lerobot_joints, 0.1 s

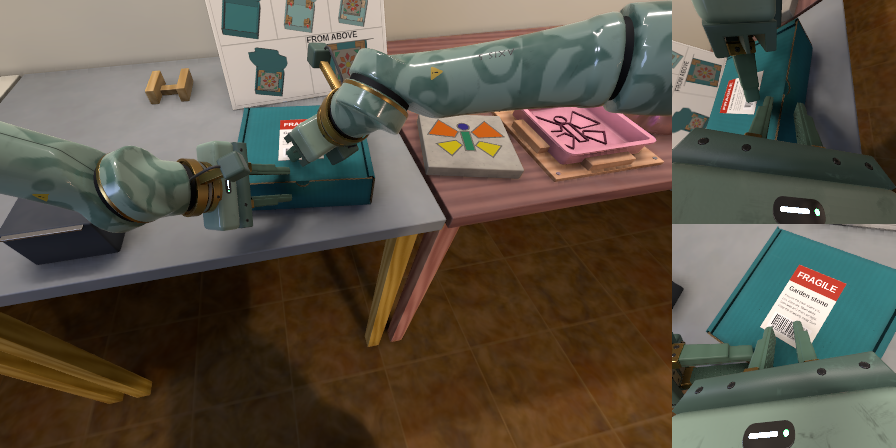R joints 118 16 -110 94 -123 44 36, 625 57 81, 48 49 -73, 72 -69 1, 26. L joints 133 39 -142 124 -5 -26 -111, 559 86 64, 57 -64 -52, -71 -5 -70, 31. Torso joints 184. Base. Head 0 52. Camera 213 0 408, 62 0 -79, 0 -100 0
{"right_j1.pos": 117.8, "right_j2.pos": 16.3, "right_j3.pos": -110.1, "right_j4.pos": 93.8, "right_j5.pos": -122.6, "right_j6.pos": 43.8, "right_j7.pos": 35.7, "right_grip.pos": 24, "left_j1.pos": 133.3, "left_j2.pos": 39.3, "left_j3.pos": -142.2, "left_j4.pos": 123.7, "left_j5.pos": -5.5, "left_j6.pos": -26.1, "left_j7.pos": -111.3, "left_grip.pos": 28, "t1.pos": 183.5, "forward.pos": 0.0, "left.pos": 0.0, "turn_left.pos": 0.0, "pan.pos": 0.1, "tilt.pos": 52.0}

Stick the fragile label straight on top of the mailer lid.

{"right_j1.pos": 117.9, "right_j2.pos": 16.7, "right_j3.pos": -109.1, "right_j4.pos": 94.4, "right_j5.pos": -121.6, "right_j6.pos": 45.2, "right_j7.pos": 34.3, "right_grip.pos": 23, "left_j1.pos": 134.3, "left_j2.pos": 39.6, "left_j3.pos": -142.2, "left_j4.pos": 123.8, "left_j5.pos": -4.1, "left_j6.pos": -24.8, "left_j7.pos": -112.3, "left_grip.pos": 27, "t1.pos": 183.3, "forward.pos": 0.0, "left.pos": 0.0, "turn_left.pos": 0.0, "pan.pos": 0.1, "tilt.pos": 52.0}
